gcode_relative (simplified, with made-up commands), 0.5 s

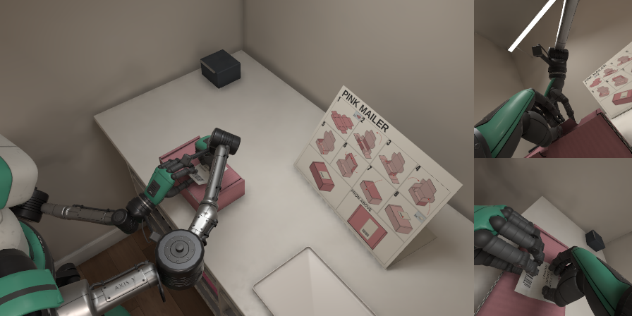R 615 61 888, 4 0 -100, 12 99 1, 32, tips 16 23 125, 21 71 126, 4 69 125, -13 69 121, -27 72 109. L 551 49 904, 93 8 -35, -34 -3 -94, 20, tips 15 -27 125, 20 -62 126, 4 -63 125, -13 -63 122, -27 -63 109. Base. Camera 226 -646 1820, 38 54 -75, 80 -59 -2

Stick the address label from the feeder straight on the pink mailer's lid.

T1 G91 G1 X0.0 Y0.0 Z0.0 A0.0 B0.0 C0.0 S32.7
T1 M100 (thumb) -3.0 2.1 0.2
T1 M100 (index) -0.9 -1.4 -0.2
T2 G91 G1 X-48.7 Y-2.7 Z4.0
T2 M100 (thumb) -0.2 -1.6 -0.4
T2 M100 (little) 0.1 -0.9 0.0
